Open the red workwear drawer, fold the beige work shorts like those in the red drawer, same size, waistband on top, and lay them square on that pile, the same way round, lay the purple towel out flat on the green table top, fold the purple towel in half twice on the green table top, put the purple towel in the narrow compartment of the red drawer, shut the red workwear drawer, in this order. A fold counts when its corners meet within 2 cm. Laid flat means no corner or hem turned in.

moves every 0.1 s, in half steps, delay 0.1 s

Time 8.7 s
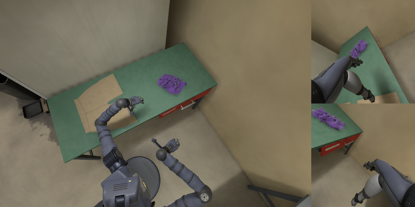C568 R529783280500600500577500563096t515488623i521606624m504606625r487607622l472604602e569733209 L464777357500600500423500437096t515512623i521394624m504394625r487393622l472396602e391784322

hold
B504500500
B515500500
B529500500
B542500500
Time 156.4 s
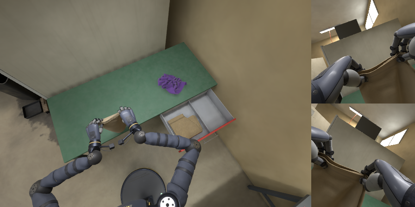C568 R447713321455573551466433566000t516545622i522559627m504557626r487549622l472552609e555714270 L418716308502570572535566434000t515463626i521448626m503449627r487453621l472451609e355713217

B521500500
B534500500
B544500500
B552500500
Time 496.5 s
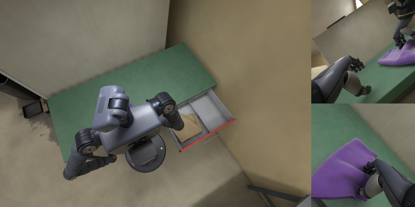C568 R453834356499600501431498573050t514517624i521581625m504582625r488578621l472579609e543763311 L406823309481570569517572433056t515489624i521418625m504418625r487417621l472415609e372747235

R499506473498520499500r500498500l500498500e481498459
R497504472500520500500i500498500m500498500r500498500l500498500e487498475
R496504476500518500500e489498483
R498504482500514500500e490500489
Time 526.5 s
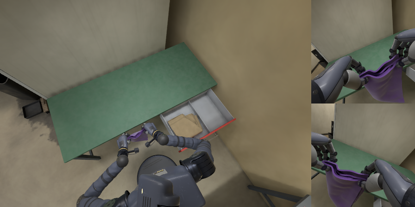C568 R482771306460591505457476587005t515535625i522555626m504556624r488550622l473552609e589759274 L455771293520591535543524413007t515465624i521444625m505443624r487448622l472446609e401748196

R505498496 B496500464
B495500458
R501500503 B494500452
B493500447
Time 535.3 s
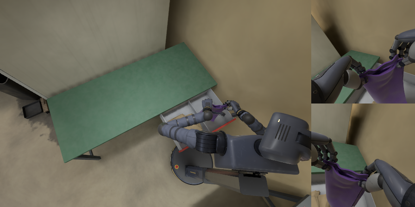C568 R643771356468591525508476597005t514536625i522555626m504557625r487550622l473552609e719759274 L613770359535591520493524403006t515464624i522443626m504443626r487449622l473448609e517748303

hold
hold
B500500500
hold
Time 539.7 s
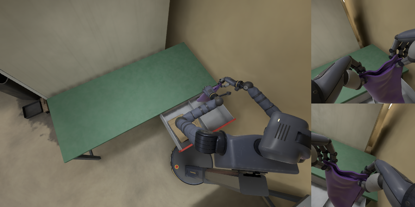C568 R644774409459591504454476585005t516535625i522556626m504556624r487550622l473552609e718736320 L617775395519591536546524414006t513464624i522443626m504442626r487449622l473448609e551757317

L501498503
Le497496505
hold
L500500500
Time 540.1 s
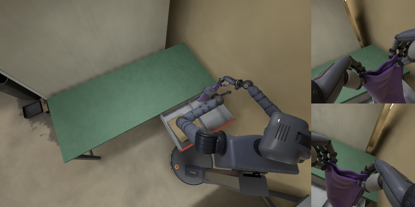C568 R644774410459591503454476585005t516535625i522556626m504556624r487550622l473552609e717736320 L617774395519591536547524415006t513464624i522443626m504442626r487449622l473448609e551757318

R500500500
L500500500
hold
hold
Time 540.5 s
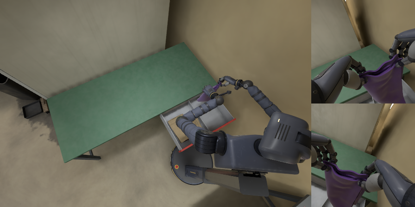C568 R644774410459591504454476585005t516535625i522556626m504556624r487550622l473552609e717736320 L617774395519591536547524415006t513464624i522443626m504442626r487449622l473448609e551757318

hold
hold
hold
hold
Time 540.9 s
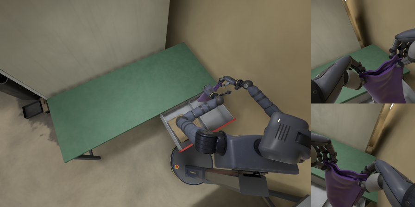C568 R644774410459591504454476585005t516535625i522556626m504556624r487550622l473552609e717736320 L617774395519591536547524415006t513464624i522443626m504442626r487449622l473448609e551757318

hold
hold
hold
hold
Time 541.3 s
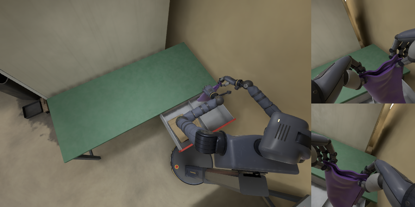C568 R644774410459591504454476585005t516535625i522556626m504556624r487550622l473552609e717736320 L617774395519591536547524415006t513464624i522443626m504442626r487449622l473448609e551757318

hold
R500500500 L500500500
R500508500e503504502 L500508500e498510499
R500520500e503516502 L500520500e498522499
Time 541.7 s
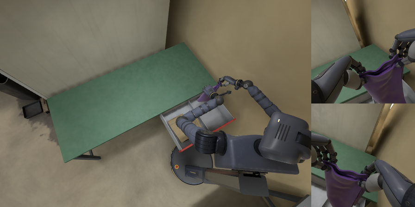C568 R644775410459591504454476585005t516535625i522556626m504556624r487550622l473552609e717736320 L617775395519591536547524415006t513464624i522443626m504442626r487449622l473448609e551757318

R501534498e502532501 L500532500e498534499
R500544500500498500500e500540500 L500542500e499540497
R500552500e498546499 L500554500e499544494
R500548500e498544499 L501550498e498544496
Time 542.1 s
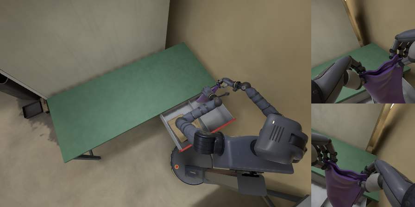C568 R644784410459591503453476585005t516535625i522556626m504556624r487550622l473552609e717744320 L617784395519591536547524415006t513464624i522443626m504442626r487449622l473448609e551765318

R501542498e501542498 L499542497e498542499
R500538500e500540500 L498538499e498542499
R500540500e500542500 L500540500e500542500
R500540500e500542500 L500540500e500542500
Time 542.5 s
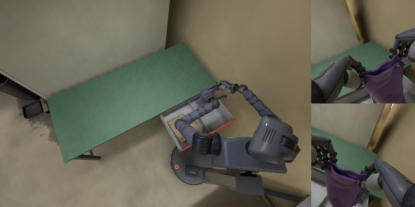C568 R644793410459591503453476585005t516535625i522556626m504556624r487550622l473552609e717754320 L617794395519591536547524415006t513464624i522443626m504442626r487449622l473448609e551774317

R500540500e500542500 L500540500e500542500
R500540500e502540501 L500540500e500542500
R500542500e500542500 L501542498e500542500
R501542498e501542498 L501542498e498542499
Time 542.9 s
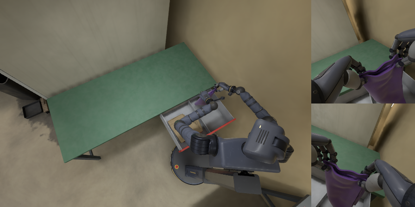C568 R644802410459591503453476585005t516535625i522556626m504556624r487550622l473552609e717763320 L617803395519591536547524415006t513464624i522443626m504442626r487449622l473448609e551783318

R499540497e501542498 L500540500e498542499
R500540500e500540500 L500540500e498542499
R500538500e502540501 L500538500e500542500
R500532500e503538502 L500532500e499540502
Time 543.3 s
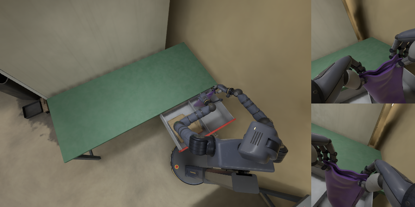C568 R644811410459591503453476585005t516535625i522556626m504556624r487550622l473552609e717771320 L617812395519591536547524415006t513464624i522443626m504442626r487449622l473448609e551792318

R500518500e503528502 L500518500e500530504
R500506500
hold
hold
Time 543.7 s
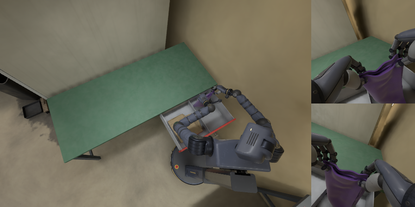C568 R644814410459591503453476585005t516535625i522556626m504556624r487550622l473552609e717775321 L617814395519591536547524415006t513464624i522443626m504442626r487449622l473448609e551796318

L498502499
hold
hold
hold
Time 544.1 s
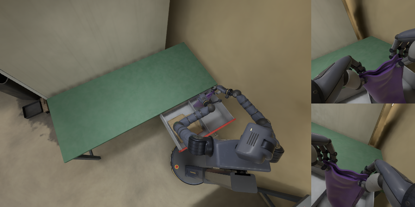C568 R644814410459591503453476585005t516535625i522556626m504556624r487550622l473552609e717775320 L617814395519591536547524415006t513464624i522443626m504442626r487449622l473448609e551796318

R501500498502500501500 L501500498503500499500
R501500498503500502500 L501500498504500500500
R501500498508500503500 L500500500507500504500
R502498501511500505500 L502500501510500507500
R502500501515500507500 L502500501515500507500
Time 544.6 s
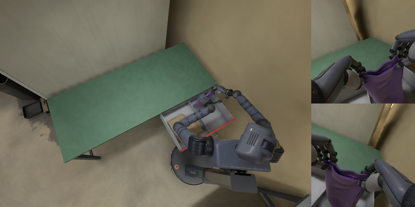C568 R644814410457590507454471584005t516536625i522556626m504556624r487550622l473552609e718776319 L617814395517590540546528416006t513464624i522443626m504442626r487449622l473448609e551796318

R502502501516500508500 L503502499518500509500t504476491
R503502499517500511500l500499500 L501502498520500510500
R503500499518500512500 L503502499520500510500
R503500499520500510500 L503502499520500510500i498515494m501509496
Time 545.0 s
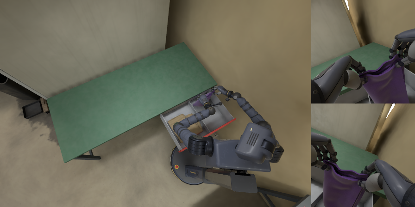C568 R644814411451586518456459580005t516536625i522556626m504556625r487550622l472552609e719780314 L617814396511585551544542420006t514463624i522442626m504442626r487449622l473448609e551797316

R502500501518500509500i498485494 L503500499520500510500
R502502501518500509500 L502500501520500510500
R501502498518500512500 L503502499518500509500
R503502499518500512500i500484494 L503502499518498509500e502498504
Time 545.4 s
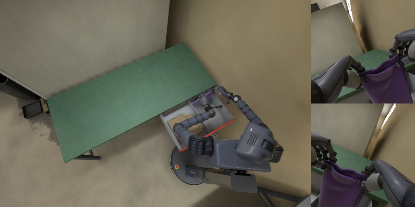C568 R645814411445579529459445573005t516537625i520557626m504556625r487550622l472551609e716786309 L618814397505578563540556427006t514462624i520441626m504441626r487449622l473448609e551798315

R504502500520500510500 L503502499520500510500
R503502499520500510500 L503502502520500510500
R501504498520500510500 L503504499520500510500
R502502501520500510500 L503502499520500510500
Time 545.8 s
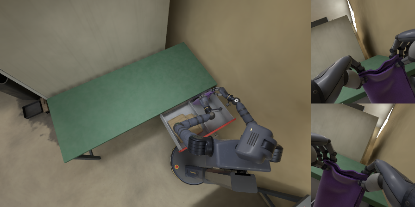C568 R645814412439569539465432565005t517537625i522558627m504557625r487550622l472551609e708794304 L618814397500569573536568436006t514462624i520441626m504441627r487449622l473448609e552798316

R502502501520500510500 L501502498518500509500
R501504498520500510500 L502502501518498509500
R501506498518500509500 L503504499520500510500
R500504500518500509500 L503504499520500510500
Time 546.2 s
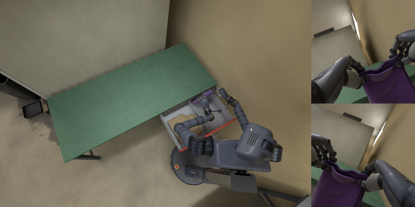C568 R645814412434558548470421554005t517538625i522558627m504557625r487550622l472551609e699800300 L619814397495558581530579446006t514461624i520440626m504441627r487449622l473448609e554798316

R500504500520500510500t501524490 L500504500518500512500
R500504500515500510500 L500504500515500510500
R500504500512500508500 L500504500513500506500
R500500500509500504500 L500502500509500504500
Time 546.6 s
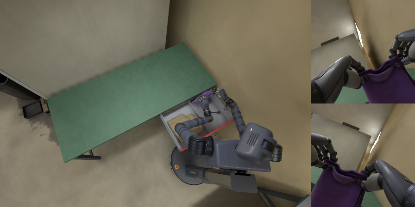C568 R646815412431547555476414544005t517538625i522558627m504558625r487550622l472551609e691801301 L619815398491547588524587456005t515461624i520440627m504441627r487449622l473448609e555798316

R500500500506500502500
R500500500 L501500498
hold
hold
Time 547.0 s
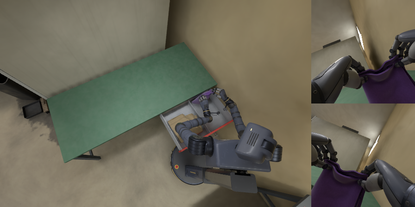C568 R645815413430544556477412541005t517538625i522558627m504558625r487550622l472551609e690801301 L619815398491544589523588459005t515461624i520440627m504441627r487449622l473448609e555798316

L500500500
hold
hold
hold
hold
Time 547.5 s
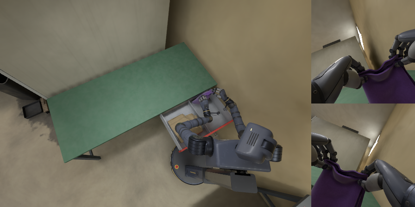C568 R645815413430544556477412541005t517538625i522558627m504558625r487550622l472551609e690801301 L619815398491544589523588459005t515461624i520440627m504441627r487449622l473448609e555798316

hold
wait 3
R499500502 L499500502502498501500
R498500503 L497500505
R495500508 L495500508
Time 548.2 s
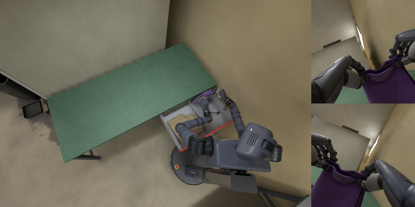C568 R645815413430544556477412541005t517538625i522558627m504558625r487550622l472551609e690801302 L619815398490544589523589460005t515461624i520440627m504441627r487449622l473448609e556798316

R492502512 L492504512
R489506517 L489506517
R489508521 L487508520
R489512521 L487510520
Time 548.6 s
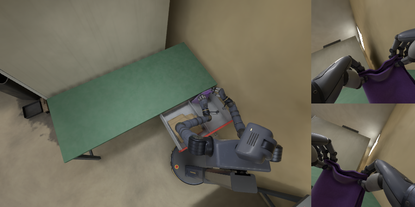C568 R643816416430544556477412541005t517538625i522558627m504558625r487550622l472551609e687799306 L616816402490544589523589460005t515461624i520440627m504441627r487449622l473448609e555798317

R488514518 L488514518
R490518515 L489518517
R491520513 L493520515
R495520511 L496518509
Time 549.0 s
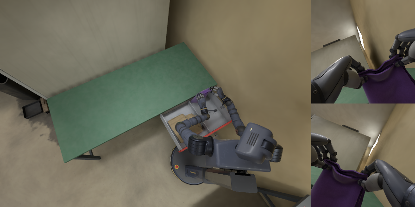C568 R641820420430544556477412541005t517538625i522558627m504558625r487550622l472551609e684796312 L614820406490543589523589460005t515461624i520440627m504441627r487449622l473448609e556797318

R496516507 L497516505
R498510503 L498512503
R500506500 L499506502
L500502500
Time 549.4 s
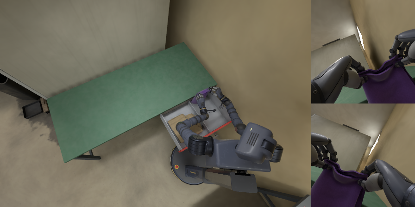C568 R641823421430544556477412541005t517538625i522558627m504558625r487550622l472551609e683794314 L614823407490543589523589460005t515461624i520440627m504441627r487449622l473448609e557797318

Le497494508
R500500500
L498498499500500500500
hold
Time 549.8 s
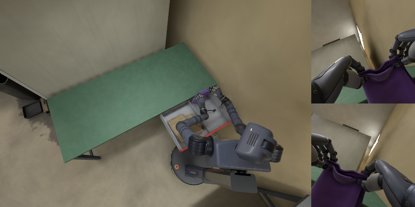C568 R641823421430544556477412541005t517538625i522558627m504558625r487550622l472551609e683794314 L614823406490544589523588459005t515461624i520440627m504441627r487449622l473448609e557797319

hold
L500500500
hold
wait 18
R502500497 L501500498
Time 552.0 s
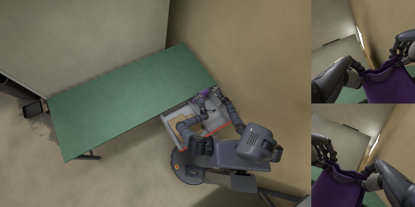C568 R641823421430544556477412541005t517538625i522558627m504558625r487550622l472551609e683794314 L614823406490544589523588459005t515461624i520440627m504441627r487449622l473448609e557797319

R503500495 L503500495
R505500489 L508500488
R508500484 L509502482
R512502477 L512502477
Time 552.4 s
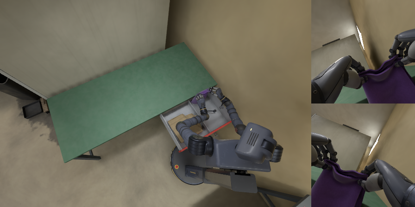C568 R642823419430545556477412541005t517538625i522558627m504558625r487550622l472551609e684796312 L615823404490544589523588459005t515461624i520440627m504441627r487449622l473448609e557797318

R515502474 L515502474
R517502470 L516500472
R517502470e522518466 L516500472
R516500472 L516500472
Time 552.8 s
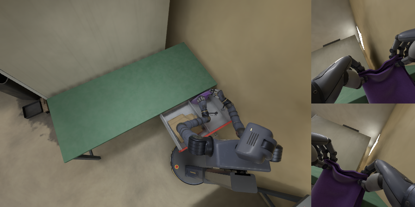C568 R645823413430545556477412541005t517538625i522558627m504558625r487550622l472551609e687800304 L618823399490544589523588459005t515461624i520440627m504441627r487449622l473448609e558799316

R516500472 L516500472
R516498472 L518500471
R517500470 L517500470
R517498470 L516500472
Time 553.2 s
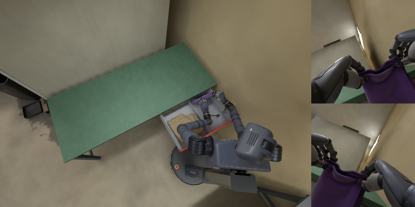C568 R649824407430545556477412541005t517538625i522558627m504558625r487550622l472551609e690803297 L622824392490544589523588459005t515461624i520440627m504441627r487449622l473448609e560801313

R516498472 L515500474
R512498477 L512498477
R509500482 L510498480
R506498487 L508498488
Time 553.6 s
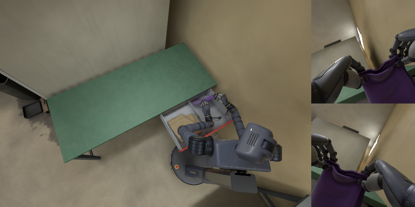C568 R651823402430545556477412541005t517538625i522558627m504558625r487550622l472551609e693805292 L625823387490544589523588459005t515461624i520440627m504441627r487449622l473448609e561802311

R504500493 L504500493
R502500497 L502500497
hold
hold
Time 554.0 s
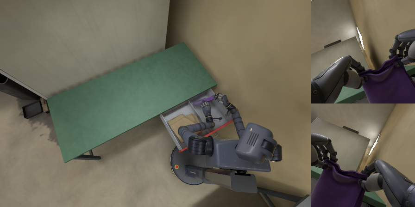C568 R652823401430544556477412541005t517538625i522558627m504558625r487550622l472551609e693805291 L625823387490544589523588459005t515461624i520440627m504441627r487449622l473448609e562802310

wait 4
R501500498 L499500497
R503500495 L502500494
R507500490498500499500 L507500490498500499500
R507500485496500500500 L509500487497500498500
R510502480494500498500 L510502480495500497500
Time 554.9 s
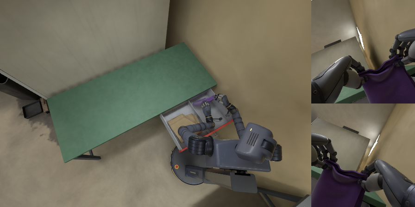C568 R653823400430545556477412542005t517538625i522558627m504558625r487550622l472551609e694805289 L626824385490545589523588458005t515461624i520440627m504441627r487449622l473448609e562802310

R514504475493500496500 L514504475493500496500
R515502474493500496500 L515504474492500495500
R515504474492500495500 L515504474492500495500
R514504475492500495500e534496474 L515504477492500495500
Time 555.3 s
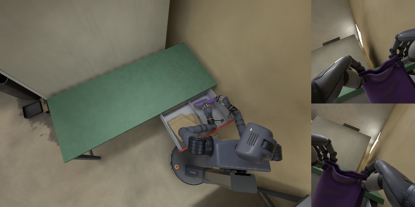C568 R656824395432550553474415547005t517538625i522558627m504558625r487550622l472551609e699806283 L629825380492550586526585454006t515461624i520440627m504441627r487449622l473448609e563804307

R512506477491500496500 L515506477491500496500
R513504480491500496500 L511504479491500496500
R508504484493500496500 L508502484493500496500
R505502489495500497500 L504502491495500497500e502500501
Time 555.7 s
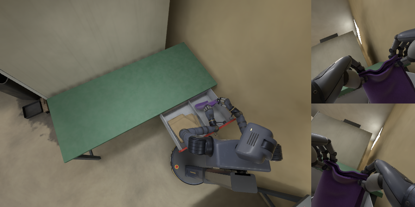C568 R659826390434556550471420552005t517538625i522558627m504558625r487550622l472551609e705805278 L632826375494556583529580448006t515461624i520440627m504441627r487449622l473448609e564805304

R504502493 L503502495497500498500
hold
L501500498
hold
